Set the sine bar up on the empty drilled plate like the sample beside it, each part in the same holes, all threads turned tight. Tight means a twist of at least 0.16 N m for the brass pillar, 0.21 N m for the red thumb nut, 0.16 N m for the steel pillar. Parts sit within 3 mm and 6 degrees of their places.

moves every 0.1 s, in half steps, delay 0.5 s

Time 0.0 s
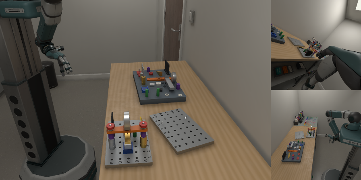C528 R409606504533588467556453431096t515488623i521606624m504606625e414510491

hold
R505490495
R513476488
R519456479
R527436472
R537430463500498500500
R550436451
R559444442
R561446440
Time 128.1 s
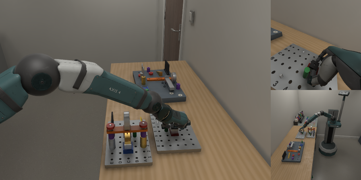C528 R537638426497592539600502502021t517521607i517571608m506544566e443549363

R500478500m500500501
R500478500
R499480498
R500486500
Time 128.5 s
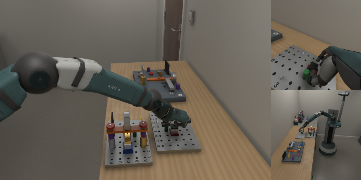C528 R537635427497592539600502502021t517521607i517572608m506544573e442547363

hold
hold
hold
Rt500500501i500501502m500500501
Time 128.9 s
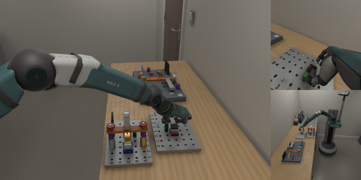C528 R537631426497592539600502502021t517521607i517572608m506544574e441545362

Rt501495508i499508510m499501512
Rt501484516i501520517m499509532
Rt501473515i503527513m498538546
Rt498473507i504520505m499559536
Rt499484501i502512500m499551517
Rt498494499i502505499m500528502
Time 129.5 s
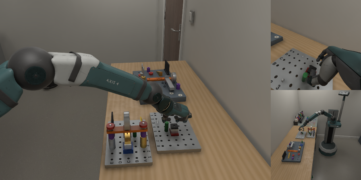C528 R537630427497592539600502502022t517521607i517572608m506544574e441545362

Rt499497499m500510499
hold
Ri501501500
Rt500499500
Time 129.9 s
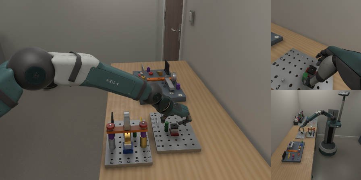C528 R537630427497592539600502502078t517496624i519600625m504578623e441545362

hold
hold
hold
R495494488497500500500t500517501i500488501m500487500
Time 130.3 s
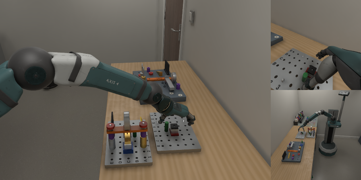C528 R537630427497592539600502502096t515489623i521605624m504606625e441545362

R489490475494498500500
R483482459492496499500t500514500i500487500m500488500
R479480446489494499500t500512500i500488500m500488500
R474474435487492498500t500508500i500487500m500488500
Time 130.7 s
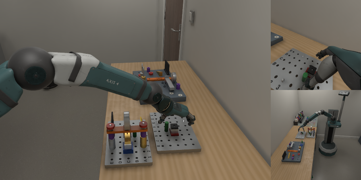C528 R537630427497592539600502502096t515488623i521606624m504606625e441545362

R471470427485490498500t500507500i500489500m500488500
R470468423485490498500t500505500i500495500m500495500
R470470423483490496500t499500500i500499500m499500500
R470472423483490496500t500504500i500497500m500499500
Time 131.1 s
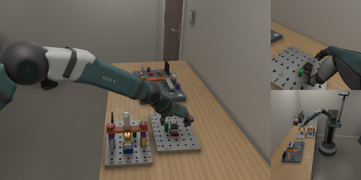C528 R535627420497593535600502505072t515505624i521591625m504592625e439540360

R469470426485490498500t500502500i500499500m500498500
R471470424485490498500t500503500i500497500
R472472426485490498500t500499500i500501500m500500501
R472474426486490496500t500500501i500501500m500499500
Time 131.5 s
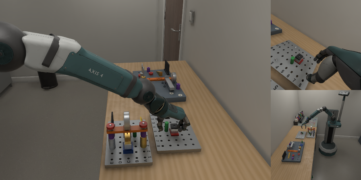C528 R529621404497597525599500511051t515513624i521579625m504580625e433529353

R472474429486492496500t500500501i500501500
R474476437486492496500t500501500
R479480446489494496500
R486484459493496498500
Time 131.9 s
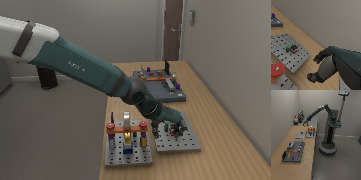C528 R522615388499599514598498519048t515516624i521577625m504579625e425520345

R492490473494498500500
R497496487t500499500
R499498496
hold
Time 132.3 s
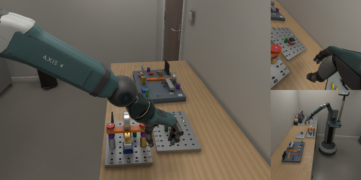C528 R517610374502600505597497525048t515516625i521578625m504578625e418513339

hold
hold
B503500500
B509500500
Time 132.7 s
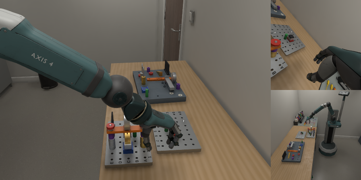C528 R515608369502600502596497526048t515516624i521578625m504578625e414511336

B517500500
B523500500
B530500500
B536500500
B542500499
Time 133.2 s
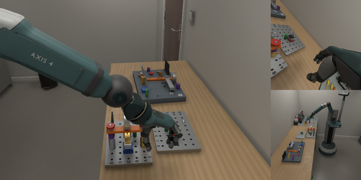C528 R515608370502600502597498526048t515515624i521578625m504578625e414511337

B547500499
B552500499
B557500499
B561500499
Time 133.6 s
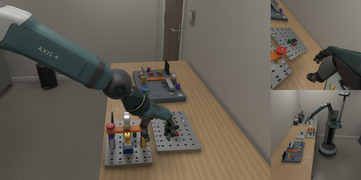C528 R514608380502600502596498526048t515515624i521578625m504578625e414511346

B565500500
B568500500
B571500499
B573500499
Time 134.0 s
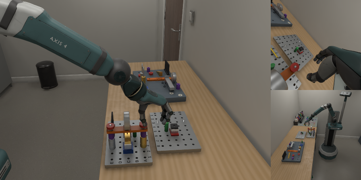C528 R513608401502600502597498526048t515515624i521578625m504578625e412511365

B574500499
B575500499
B575500499
B574500500
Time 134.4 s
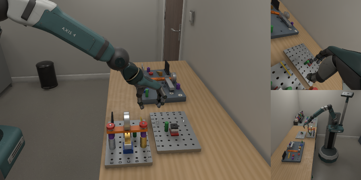C528 R512608428502600502597498526048t515515624i521578625m504578625e411511392

B574500500
B572500499
B569500499
B566500499
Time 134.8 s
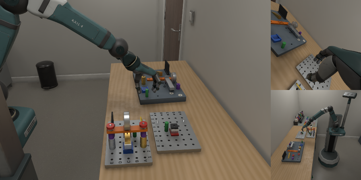C528 R510608460502600502597498526048t515515624i521578625m504578625e409511423

B562500499
B558500499
B553500500
B549500500
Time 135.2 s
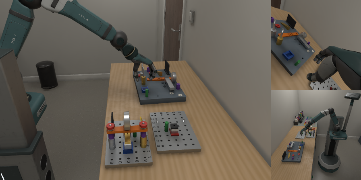C528 R508608490502600501597498525048t515515624i521578625m504578625e408511455

B543500500
B537500500
B531500500
B525500500
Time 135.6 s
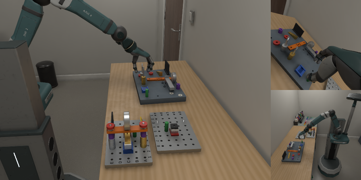C528 R507608516502600502597498525048t515515624i521578625m504578625e406511481

B518500499
B511500500
hold
hold
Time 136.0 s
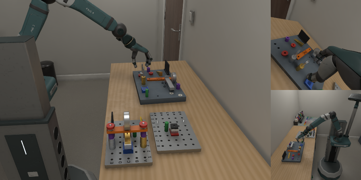C528 R506608533502600501597498525048t515515624i521578625m504578625e405511500

hold
hold
hold
R502506487500502500500
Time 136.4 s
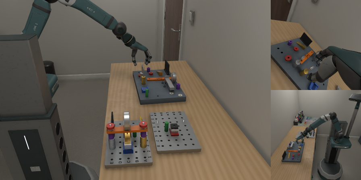C528 R506608540502600502597498525048t515515624i521578625m504578625e405511508

R506512471500506500500
R510520451500508500500
R514528434499512499500
R516540422499514499500
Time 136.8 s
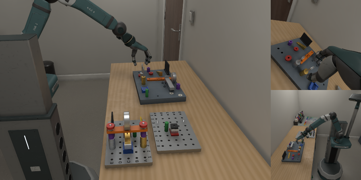C528 R506608540502600502597498525048t515515624i521578625m504578625e405511508

R517550417499514501500
R514560434499512501500
R508566455
R503560476499504499500
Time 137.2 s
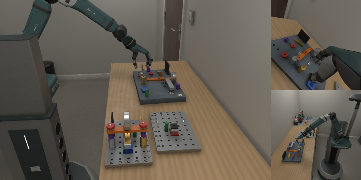C528 R508611533502600501598497521048t515515624i521578625m504578625e406511507

R500546492
R500528497
R500514500
R500504500
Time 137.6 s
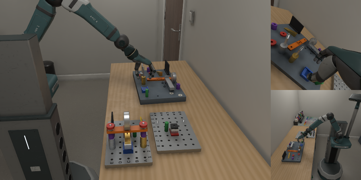C528 R511622519502600500599498512048t515515624i521578625m504578625e412514503

R500502500
hold
hold
hold
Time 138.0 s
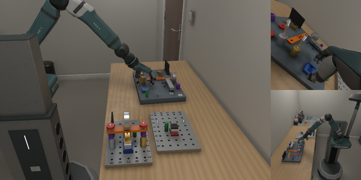C528 R511631517503600500599497511048t515515624i521578625m504578625e417518503

R500512500
R501524499
R501528499
R500522500
R497514500
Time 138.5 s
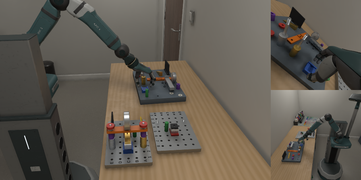C528 R511632517503600500599497511048t515515624i521578625m504578625e418519503

hold
R500500500
hold
Rt500505500i500495500m500495500
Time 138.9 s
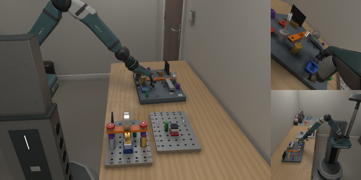C528 R511635516503600500599497511048t515515624i521578625m504578625e420520503

hold
Rt500505500i500495500m500495500
Rt500504500i500495500m500495500
Rt500504500i500495500m500495500
R500500500t500504500i500500499m500501500
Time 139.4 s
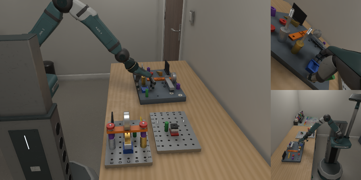C528 R511637516503600500599497511048t515515624i521578625m504578625e421521503

Rt500503499i500497499m500499499
Rt501511498i500493499m500496499
Rt501517496i499487498m500492498
Rt501519495i499487497
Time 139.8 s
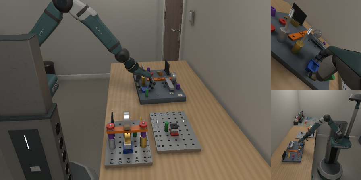C528 R511637516503600500599497511036t515521625i521572626m504572625e421521503

R500498500t501519495i499486497m500492498
R500490500
R501478499
R513470494t502519495
R529466487500502500500
R553472482500506500500
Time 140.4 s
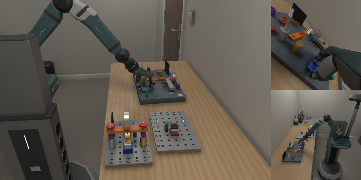C528 R511637516503600500599497511033t515523624i521571625m504571625e421521503

R571480474501506501500
R575488473500506500500
R567492475500506500500
R549494480
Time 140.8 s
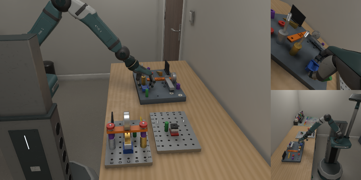C528 R512633516503600500599497510033t515523624i521570625m504571625e420520503

R531496486
R516498494
hold
hold
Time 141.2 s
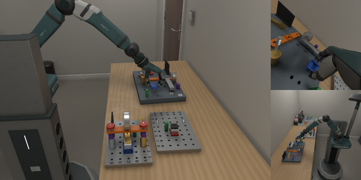C528 R525629511502600500600498506033t515523624i521570625m504571625e425524501

hold
B497500500
B488500500
B475500500
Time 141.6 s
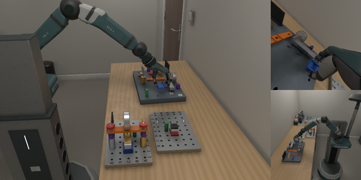C528 R533628509502600500600498505033t515523624i521570625m504571625e429528500

B462500500
B451500500
B443500500
B438500501
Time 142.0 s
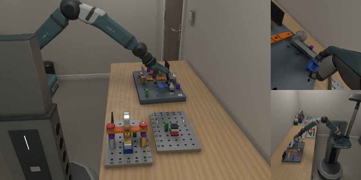C528 R533628508502600500600498505033t515523624i521570625m504571625e429528500

Rt500520495 B435500501
B435500501
B438500500
B445500500
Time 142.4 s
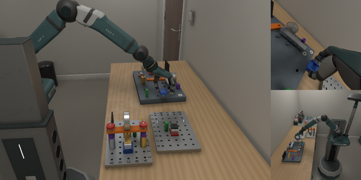C528 R534628491502600500600498505033t515523624i521570625m504571625e430528485

B454500500
B465500500
B478500500
B491500500
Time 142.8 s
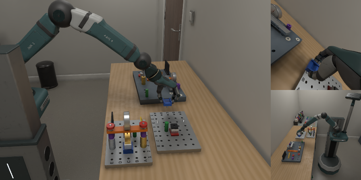C528 R535628463502600500600498505033t514523624i521570625m504571625e431528459

hold
hold
hold
hold
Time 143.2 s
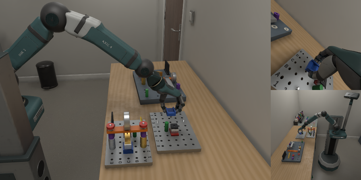C528 R536628445502600500600498505033t514523624i521570625m504571625e432528439

hold
hold
R499496511
R499496520501498499500
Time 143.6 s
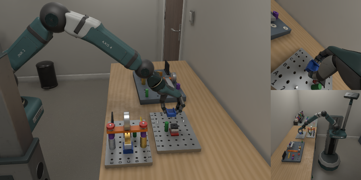C528 R536628445502600500600498505033t514523624i521570625m504571625e432528436

R499508525
R497524524501498499500t502520495
R499532514
R500532506
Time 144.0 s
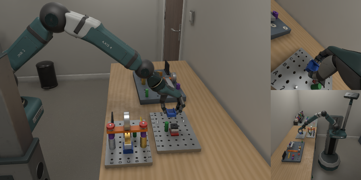C528 R536628445502600500600498505033t514523624i521570625m504571625e432528436

R499524501
R500514500
hold
R500500500
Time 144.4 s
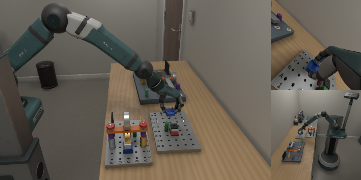C528 R536631450503600501600497506033t514523624i521570625m504571625e433529438

hold
hold
hold
R500500500501500499500
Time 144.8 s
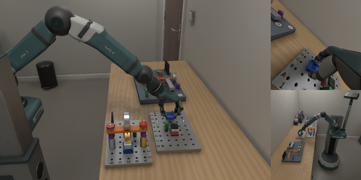C528 R536636450503600501600497506033t514523624i521570625m504571625e435531438

R500502500501502499500
R503504500
R503506500503502500500
R500508500
R500510500
R500510500500500500500
R500512500
R499512499
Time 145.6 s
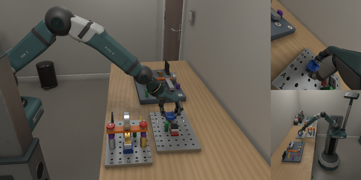C528 R536636450503600502600496505033t514523624i521570625m504571625e435532438

R499510499
R499506501
R499504501
hold
